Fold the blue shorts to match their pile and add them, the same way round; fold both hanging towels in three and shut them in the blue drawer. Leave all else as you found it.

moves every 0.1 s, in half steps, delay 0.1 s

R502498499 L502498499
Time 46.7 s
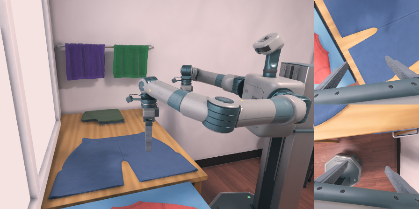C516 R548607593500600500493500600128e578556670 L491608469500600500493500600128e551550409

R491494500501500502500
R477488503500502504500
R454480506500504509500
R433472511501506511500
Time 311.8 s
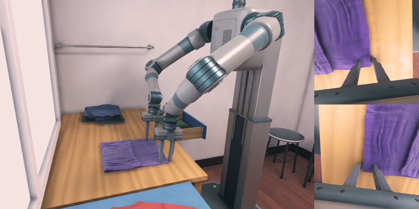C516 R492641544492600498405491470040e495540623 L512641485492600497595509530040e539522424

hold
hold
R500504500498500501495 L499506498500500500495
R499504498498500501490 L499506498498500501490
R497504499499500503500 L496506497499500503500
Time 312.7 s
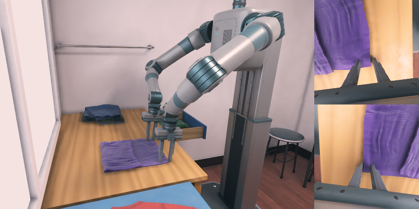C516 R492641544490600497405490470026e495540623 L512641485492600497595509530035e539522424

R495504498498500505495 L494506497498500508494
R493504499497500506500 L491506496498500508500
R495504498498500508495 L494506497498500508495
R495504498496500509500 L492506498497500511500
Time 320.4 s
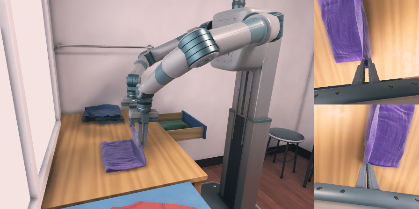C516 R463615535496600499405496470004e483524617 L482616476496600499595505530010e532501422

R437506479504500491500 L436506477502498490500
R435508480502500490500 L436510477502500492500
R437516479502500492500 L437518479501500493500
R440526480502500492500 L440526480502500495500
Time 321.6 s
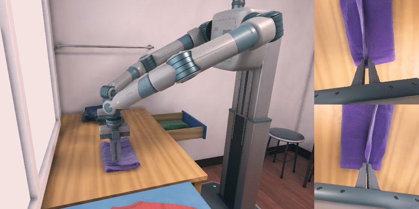C516 R436632526501600500405501470004e486529587 L454632467501600500595499530010e524518446

R496522497498500508500 L496522497
hold
hold
L503498501
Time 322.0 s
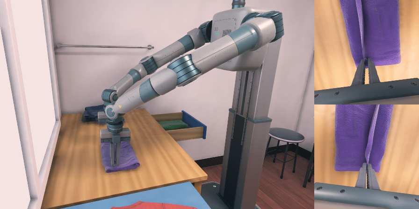C516 R435636526497600499405496470004e487531586 L453636466496600499595504530010e525521448

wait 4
L503496501
hold
hold
R493498499499500503516 L495494498499500503510
R484498495498502505524 L488494495497500504518
R478498493498502508500 L481494494497502506500
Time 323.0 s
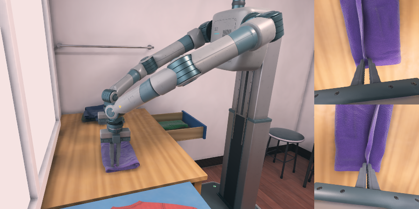C516 R435636526497600499405496470004e487531586 L453636466496600499595504530012e525521448

R476498493497502511500 L478496493498502508500
R476496493495500512500e500496487 L476496493497500511500
R476496493496500514500 L476496493496500514500
R475494491496500514500 L476496493496500514500
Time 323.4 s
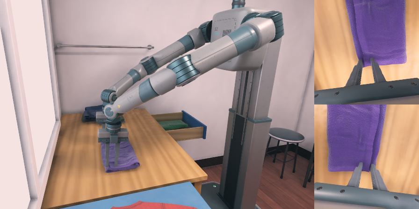C516 R430636524491600497405491471028e487531584 L449636465492600497595509530028e524522449

R476496493496500514500 L477496492496500514500
R475496491496500514500 L475496491496500514500
R477496492496500514500 L477496492496500514500
R486496494 L484496495
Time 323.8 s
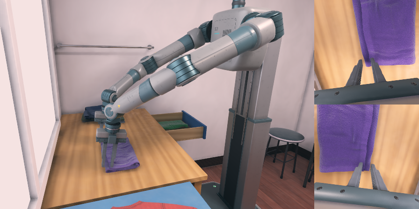C516 R426636523485599495406484471028e487531584 L445636464485599495594516529028e524522449

hold
hold
L503496501
hold
hold
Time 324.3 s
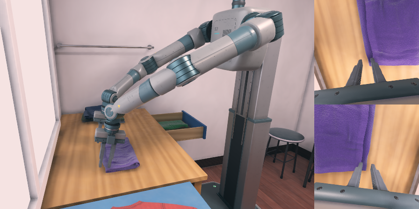C516 R423636522480598494407479471028e487531584 L442636463480598494593521529028e524522450

hold
hold
hold
R504496503
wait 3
R508484502 L508484502
R514472504500500500504 L514470504500500500504e495474482
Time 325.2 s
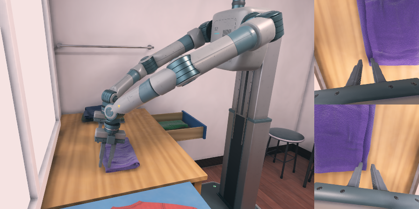C516 R423636522480598494406479471028e487531584 L442635463480598494593521529028e524522449

R522462507 L522460507
R532460508500498500504 L530458509500500500504
R542464512502498499500 L542464516
R554468512501500497504 L553470519501500497504
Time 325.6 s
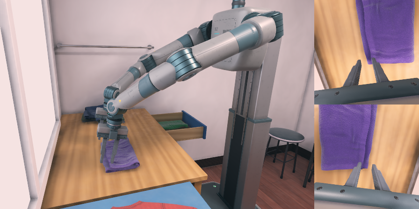C516 R427630523480598494407479471036e485529590 L445630464480598494593521529036e524516444

R565476515e491488543 L564478527
R573484518500500496504 L569484527502500495504
R576490519502500495500 L573490531
R577496518502500495504 L572494530502500495504e508484477
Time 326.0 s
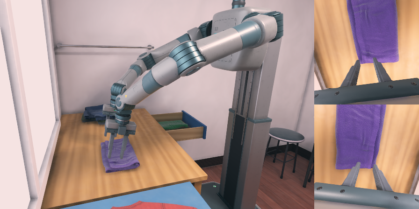C516 R437626525481598494406480471044e483526599 L455627468482598494594519529044e526510436

R576502516 L570500531
R574506515501500497504 L570506529503500496504
R569512515501500497500 L565512529
R563516512501500497500 L560516527501500497500
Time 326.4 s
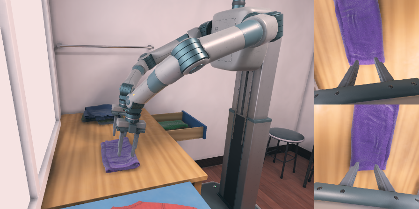C516 R449627528483598495406482471052e484527606 L466627473483598495594518529052e527507432

R555518509 L551518523
R545516508501500497500 L543516520501500497500
R531508506 L530510514
R518504504501500497503
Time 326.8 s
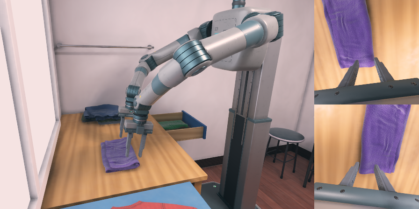C516 R458630529484599495406483471052e486530609 L474630477484599495594516529052e529509431

hold
hold
R502498499
hold
hold
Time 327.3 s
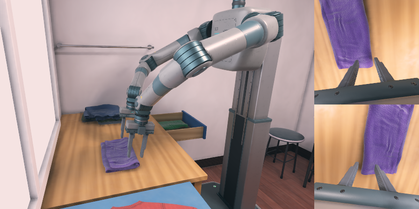C516 R459630530485599495406484471055e486531610 L475630477485599495594516529052e529510430

hold
hold
hold
R500498500
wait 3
R502510499 L503510501e493506513
R500520500 L503520501
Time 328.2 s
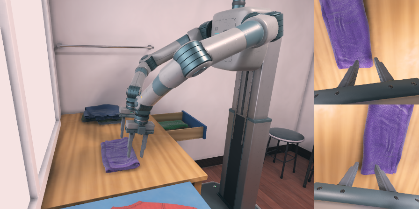C516 R459630530485599495406484471055e486530609 L475630477485599495594516529052e529510430

R500530500 L503530501
R498532501 L502532499499498498500
R499532498 L502534499
R499530498 L503532501
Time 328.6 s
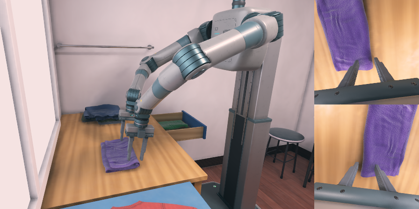C516 R458635530485599496406485471055e487533608 L475635477486599495594515530052e529512432

R502522499 L503522501
hold
hold
hold
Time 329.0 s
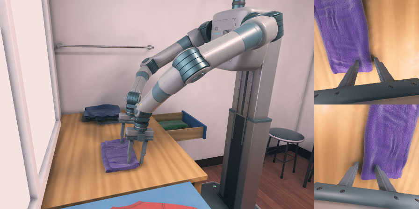C516 R458639529485599496406485471055e488535606 L475639477486599495594515530052e529515434

hold
R500500500 L503500501
L502502499
R500502500 L500504500
L500504500
L500506500
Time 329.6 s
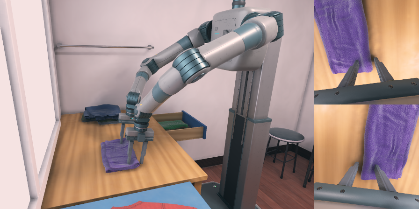C516 R458639529485599495406484471055e489535606 L475640477486599495594515530052e529516435

R503502501
hold
R501502502500498500500
hold
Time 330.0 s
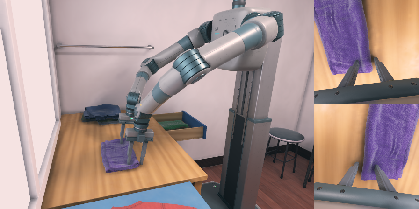C516 R458640529485599495406484471055e489535606 L475640477486599495594515530052e529516435

hold
hold
R500500500501500502493 L500500500500500500495
R497500499499500503487 L499502498499500503490
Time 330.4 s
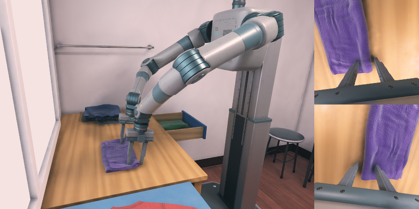C516 R458640529485599495406484470055e489535606 L475640477486599495594515530052e529517435

R496500497499500503500 L497502499
R496500497497500504495 L497502499500500504494
R496500497498500505500 L496500497498500505500
R496500497498500505494 L496502497498500505495
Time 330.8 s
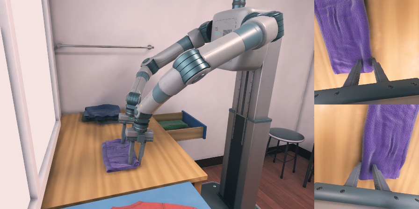C516 R457640529483598495406482470037e489536606 L474640477484599494594517530036e529517435

R496500497498500505500 L496500497497500506500
R496500497498500508494 L496502497498500508494
R495500498498500508500 L496502497
R495502498497500506494 L496502497498500505494
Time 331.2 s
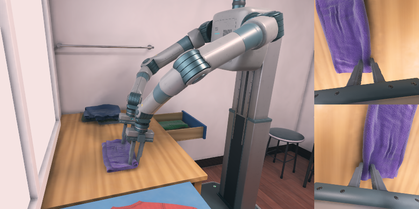C516 R456640529480598494407479470026e489536607 L473640477481598493593521530026e529517435

R495502498 L496502497
R496504500499500503495 L495504496499500503493
R496504500 L495504496
R496506500500500500493 L495506496500500500492
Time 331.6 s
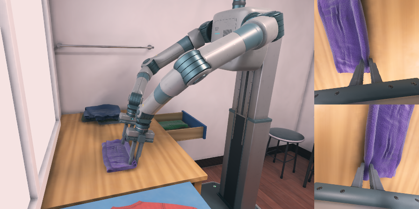C516 R455640528477597492408476471016e489536607 L472640476478597493593524529017e530517434

R495506498 L495506496
L495506496
R497506499502500499494 L498506496500500500493
R497506499502502499494 L498506496500500500493
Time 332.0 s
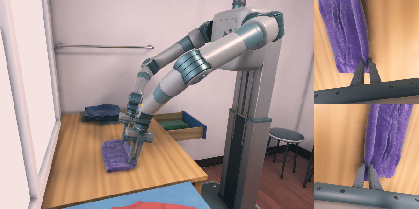C516 R454640528477597492408475471013e489536607 L471640476477597493593524529014e530517435

R500508500502502499495 L500508496498500501494
R500508500500500500495 L501508497498500501494
R501508502500500500495 L503508496500500500494
hold
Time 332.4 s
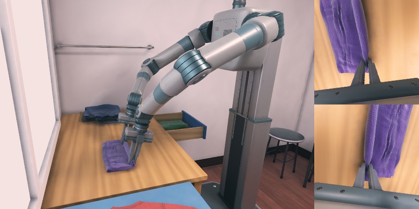C516 R454640528477597493408475471011e489536606 L471640476477597493593524529011e529517435

hold
L501508497499498498500
hold
hold
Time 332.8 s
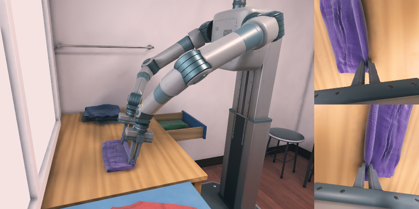C516 R454640528476597492408475471011e489536606 L471640476477597493593524529010e530517435

hold
R500494500 L500496496
R500480500 L497484495
R497466499 L494468494500500500495
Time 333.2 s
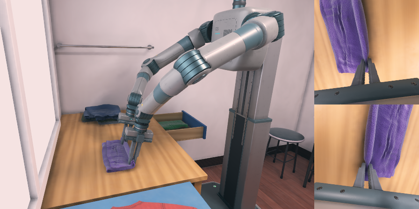C516 R454639528476597492408475471010e489536606 L471639476477597492593524529009e529517435

R497452499 L495456496
R500440500 L496440497e495456482
R504432503502500499500 L502432499e493452483
R509430504 L505428502499500503500e493452483
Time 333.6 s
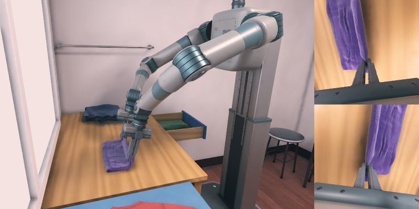C516 R453633527477597492408476471009e487533609 L470633476478597493593523529008e529513432

R512430505 L511430503e497454481
R516432505 L515432503
R519430506 L518430504
R523432508 L523432506
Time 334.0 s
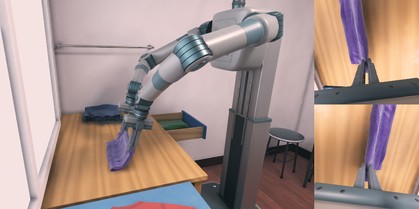C516 R455622528477597493407476471009e485528612 L471622476477597493593525529008e529504428

R530434509e487468518 L529434507
R536440513e490470519 L537440510
R541444514 L543446513
R547450516 L549450515
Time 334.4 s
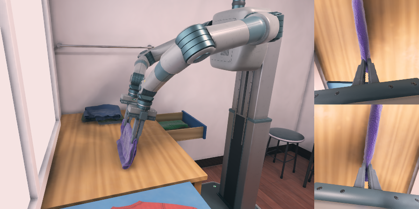C516 R459611529477597493407476471009e483522616 L475611477477597493592525529008e530497424

R550454517 L550454517
R550458517 L549458515
R547462516 L546460514e502474492
R541466514 L541466512
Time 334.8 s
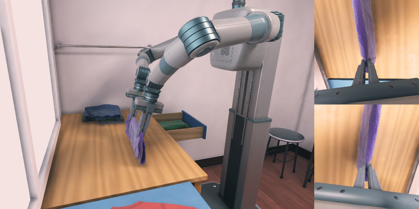C516 R466603532477597493407476471009e482519620 L483603480476597493592525529008e531492421

R533472512 L535472511
R523482508 L523482506
L514490504
hold
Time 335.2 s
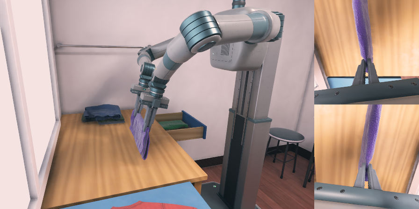C516 R472598534477597493407476471009e482518622 L488598482477597493593524529008e532489419

hold
hold
hold
hold
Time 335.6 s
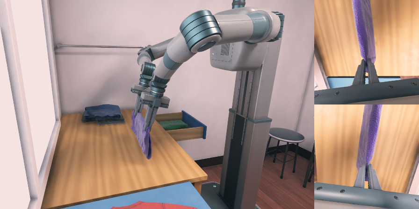C516 R473598534478597493407476471009e482518622 L489598482477597493593524529008e532488419

hold
hold
hold
hold
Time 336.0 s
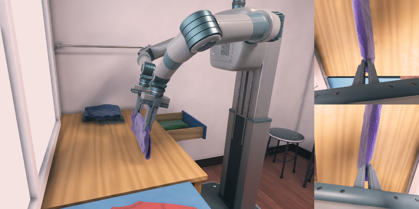C516 R473598534477597493407476471009e482518622 L489598482477597493593524529008e532488419

hold
hold
R503496501
hold
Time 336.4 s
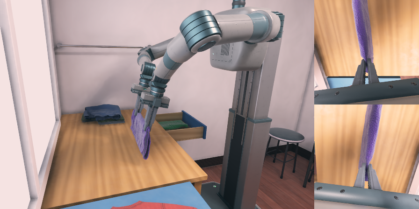C516 R473598534477597493407476471009e482518622 L489598482477597493593524529008e532488419

hold
hold
hold
hold
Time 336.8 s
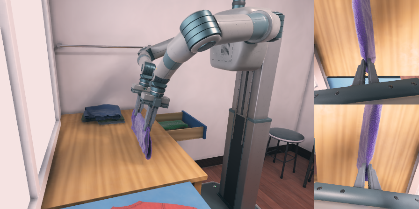C516 R473598534477597493407476471009e482518622 L489598482477597493593524529008e532488419

hold
hold
hold
hold
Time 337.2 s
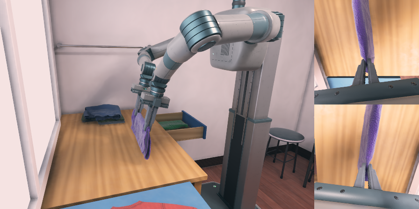C516 R473598534477597493407476471009e482518622 L489598482477597493593524529008e532488419

hold
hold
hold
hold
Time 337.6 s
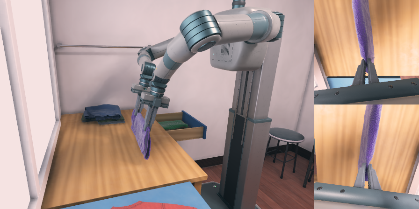C516 R473598534477597493407476471009e482518622 L489598482477597493593524529008e532488419

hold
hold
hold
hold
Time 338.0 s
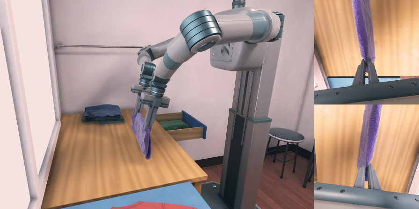C516 R473598534477597493407476471009e482518622 L489598482477597493593524529008e532488419

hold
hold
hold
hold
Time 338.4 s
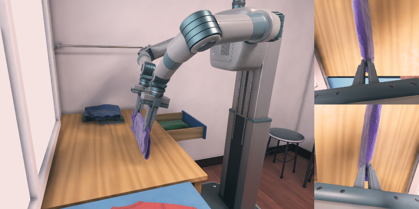C516 R473598534477597493407476471009e482518622 L489598482477597493593524529008e532488419

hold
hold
B500500499
B500500494
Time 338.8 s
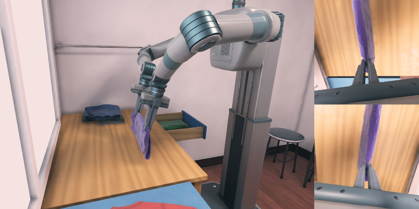C516 R473598534477597493407476471009e482518622 L489598482477597493593524529008e532488419

B500500486
B500500477
B501500469
B501500461
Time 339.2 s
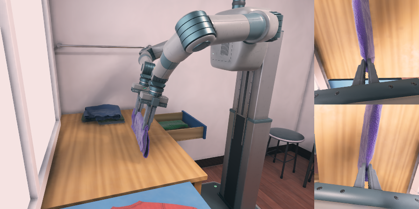C516 R472598539477597494406476474009e485518627 L486598486477597494594524526008e527488422

B501499454
B500499448
R503498501 B501500442
B501500436
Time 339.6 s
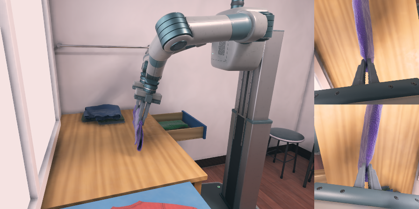C516 R472598558477597497404477487009e496518644 L479598504476597497596524513008e511489435

B501499431
B501499427
B501500423
B501500420
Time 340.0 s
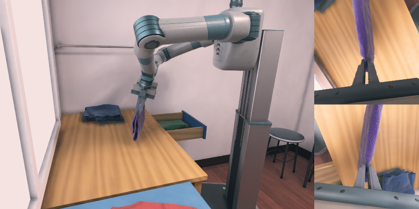C516 R476598587477597502403476506009e518518666 L472598532476597502597524494008e490489459

B501499418
B501499416
B501499416
R503498501 B501500416
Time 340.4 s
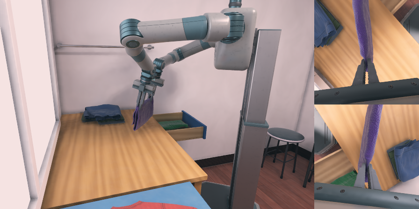C516 R487598615477597507407476527009e549518686 L472598563477597507593524473008e471489492

B501500418
B501500419
B501499422
B501499425
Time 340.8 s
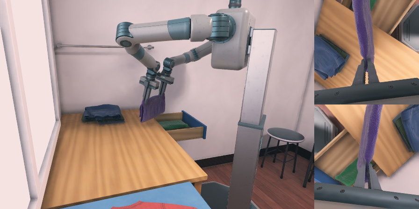C516 R511598648480597513418476552009e584518698 L481598602479597513582524449008e461489529

B501499430
L501498497 B501500435
B501500440
B501500446
